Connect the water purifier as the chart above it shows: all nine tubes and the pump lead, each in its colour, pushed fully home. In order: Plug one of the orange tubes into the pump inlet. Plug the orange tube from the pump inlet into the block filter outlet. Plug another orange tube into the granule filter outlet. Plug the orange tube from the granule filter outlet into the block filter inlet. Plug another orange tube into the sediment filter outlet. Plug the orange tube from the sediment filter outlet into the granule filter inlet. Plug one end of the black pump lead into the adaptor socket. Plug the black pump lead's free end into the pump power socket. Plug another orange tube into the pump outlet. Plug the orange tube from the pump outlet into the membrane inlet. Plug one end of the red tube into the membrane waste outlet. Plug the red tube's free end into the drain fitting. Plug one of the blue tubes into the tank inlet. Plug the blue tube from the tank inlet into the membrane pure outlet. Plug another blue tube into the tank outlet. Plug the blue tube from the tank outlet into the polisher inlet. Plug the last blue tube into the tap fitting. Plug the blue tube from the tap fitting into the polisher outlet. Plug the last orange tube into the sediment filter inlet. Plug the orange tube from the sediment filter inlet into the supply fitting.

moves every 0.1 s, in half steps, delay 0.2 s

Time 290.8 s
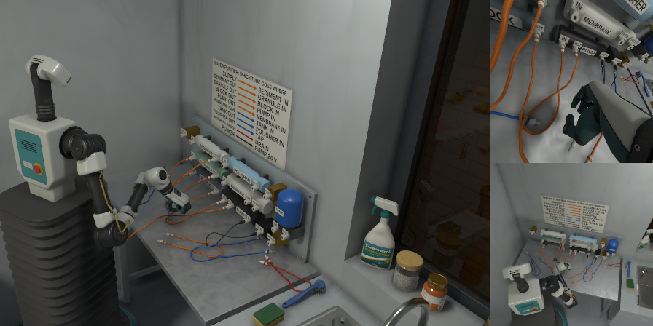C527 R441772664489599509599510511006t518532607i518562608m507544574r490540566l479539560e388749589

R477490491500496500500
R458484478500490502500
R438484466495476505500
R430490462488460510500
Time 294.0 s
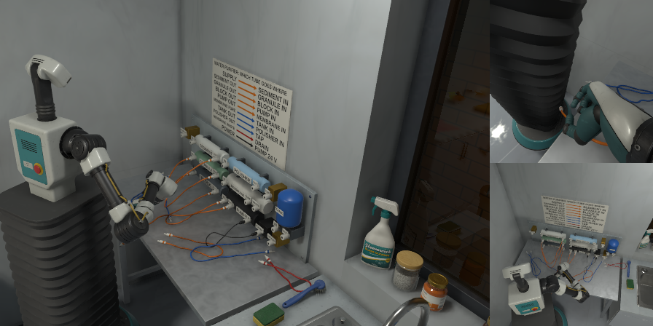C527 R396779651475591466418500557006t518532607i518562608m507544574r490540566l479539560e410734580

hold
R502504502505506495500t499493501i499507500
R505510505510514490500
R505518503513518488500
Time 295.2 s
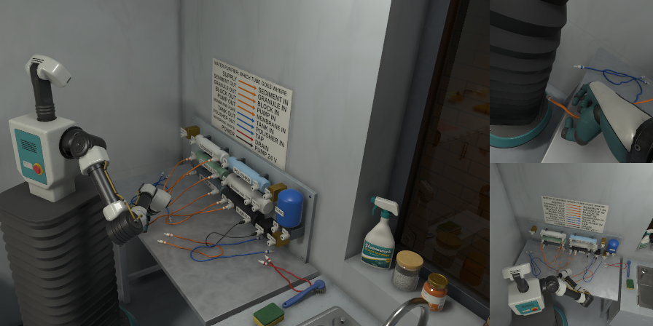C527 R398791653485598488436500576016t517526606i517568608m506544574r490540566l479539560e405728567

R500500502
hold
hold
Rt500499500
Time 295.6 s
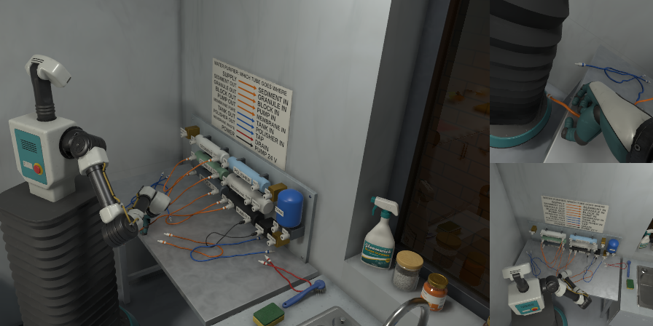C527 R398792653485598488435500576015t517526606i517568608m506544574r490540566l479539560e404729567

hold
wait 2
Rt500504501i500495500
hold
Rt500504500i500495500
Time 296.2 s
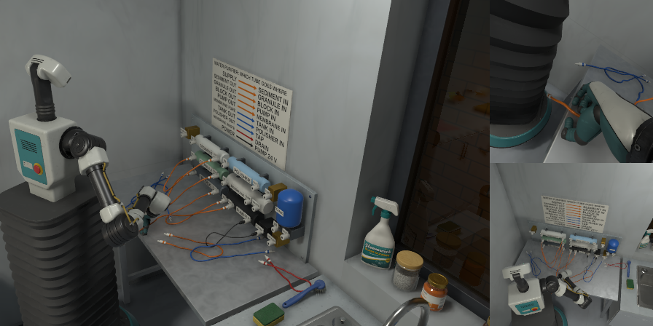C527 R398792653485598488435500576015t517526606i517567608m507544574r490540566l479539560e404729567

Rt500503500i501495500
R497500503i501495500
Rt500502500i501495500
Rt500503500i500495500
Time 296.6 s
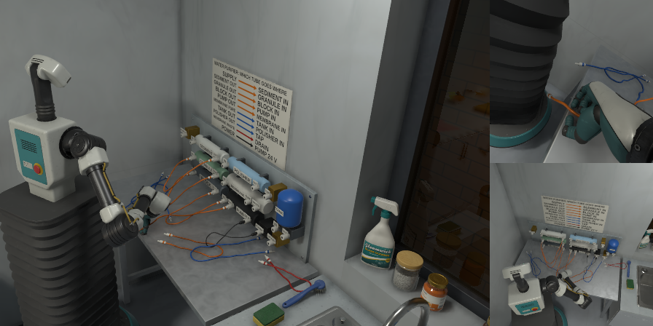C527 R398792653485598487435500576007t517530606i518560608m507544574r490540566l479539560e404729567

Rt500504500i500495500
Rt500504500i500495500
Rt500504500i501495500
Rt500504500i501495499
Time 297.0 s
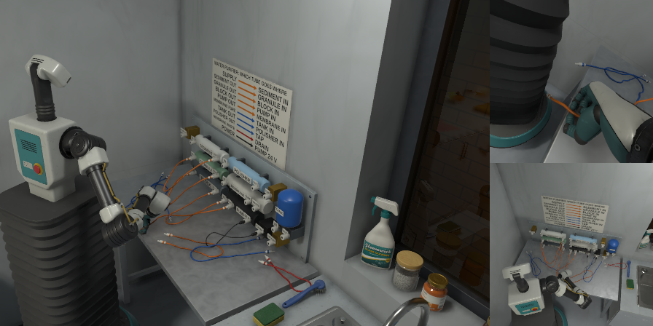C527 R398792653485598488435500576001t517534606i519555608m507544574r490540566l479539560e404730567

Rt500504500i501494499
Rt501502498i501496497
Rt501507496i501492495m500500497r500500498l500501498
Rt502512494i502489492r500500497l501500497
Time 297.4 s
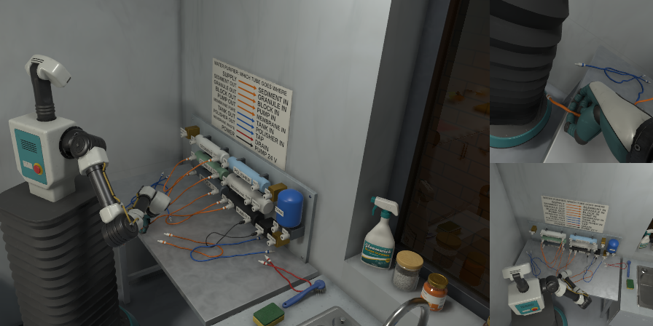C527 R398792653485598488435500576000t517535607i519553609m507544574r490540566l479539560e404729567

Ri503489493m500500497r500500497l501501497
R500498502m500500497r500500497l501501497
R500494502m500500497r500500497
R501486504m500500497r500500497l500500498
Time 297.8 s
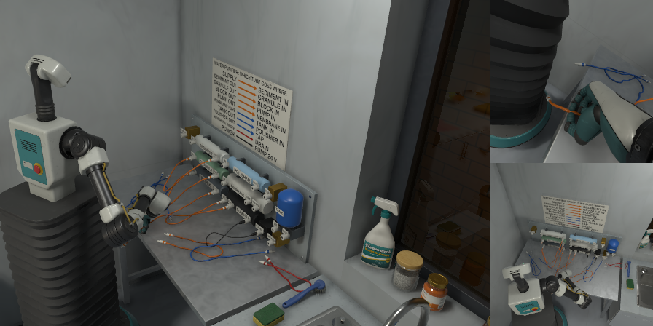C527 R398793653485598488435500576000t517536606i519552608m507544570r490541562l479540556e404729567

R506470511500504502500t501509495i502490494m500500497r500500497l500500498
R511458523497510503500t501506497i501493496m500500497l500500498
R519450537497514505500t501505498i501495497m500500497r500501497l500501498
R524448550497514505500m500500497l500501498
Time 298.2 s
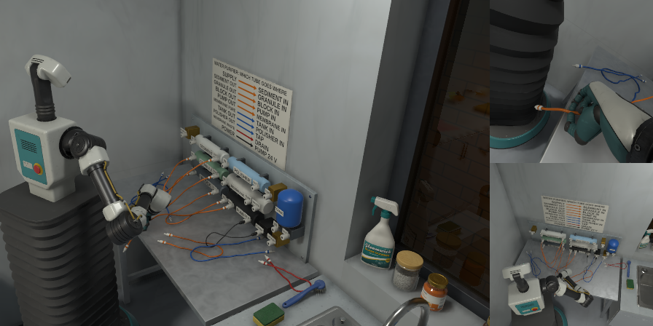C527 R400787655484598487438500579000t517536606i519552608m507544566r490541559l479540553e410725567

R524452560497514505500m500501498
R522462566496516507500i501494497m500501498r499501499l500501499
R521474572496516507500
R520484576495516505500r500502499
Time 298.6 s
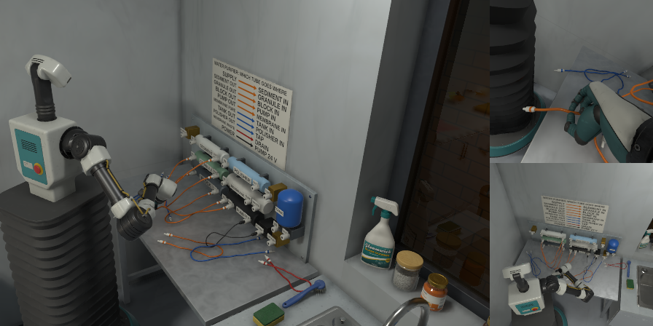C527 R405778666478597487447499585000t517536606i519552608m507545563r490542556l478541551e415728576

R520496578495516505500
R520506576497516505500
R521518572497516505500
R522524566497514505500
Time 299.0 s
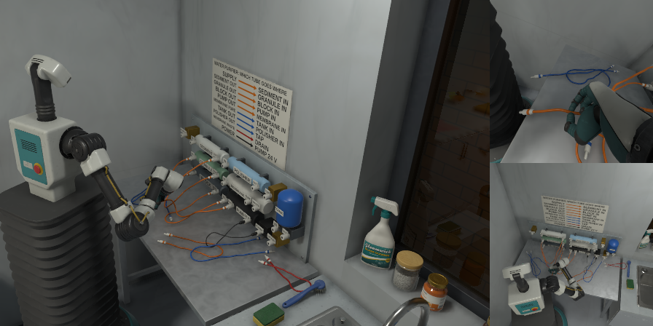C527 R409777682471595487458499591000t517535606i519552609m507545562r490543556l478542551e406744595

R521528556
R516526540t501507497i501493496
R511522527t501506497i501494496
R507514516
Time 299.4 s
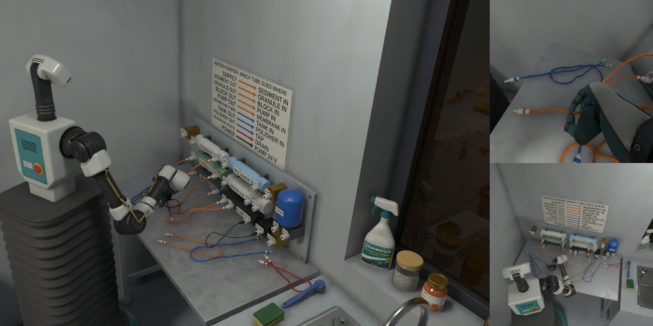C527 R413783694468594488463500593000t517535606i519552609m507545562r490543556l478542551e400750611

R502506509
hold
hold
hold
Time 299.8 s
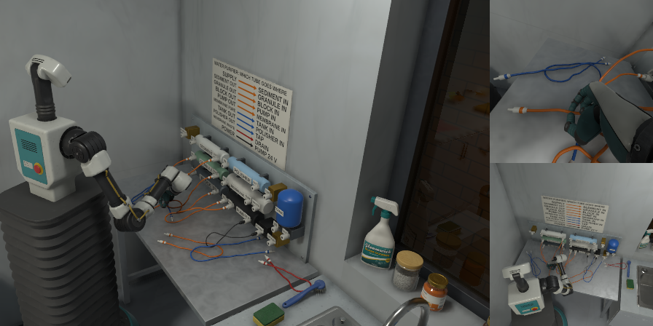C527 R415785697468594488463500593000t517535606i519552608m507545562r490543556l478542551e399750614

hold
hold
R498498498
hold
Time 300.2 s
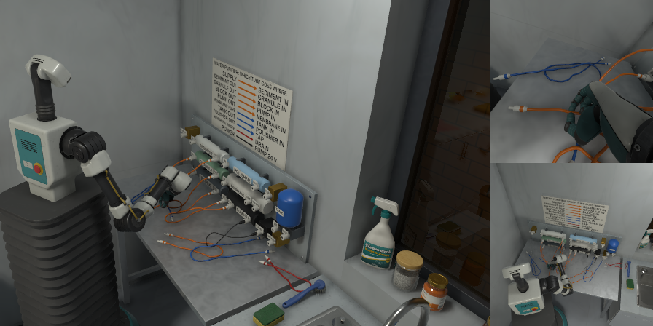C527 R414785696468594488464500593000t517535606i519552608m507545562r490543556l478542551e399750614

hold
hold
hold
hold
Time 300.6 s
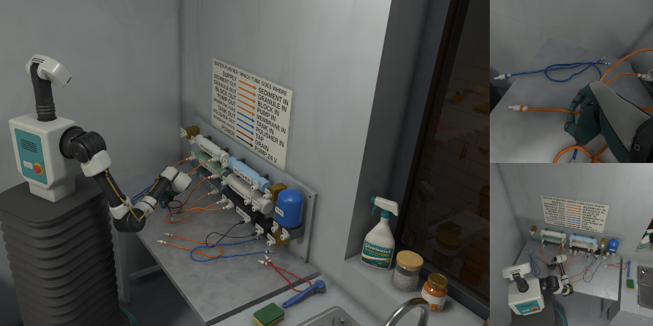C527 R415785696468594488464500593000t517535606i519552608m507545562r490543556l478542551e399750614

hold
hold
hold
hold
hold
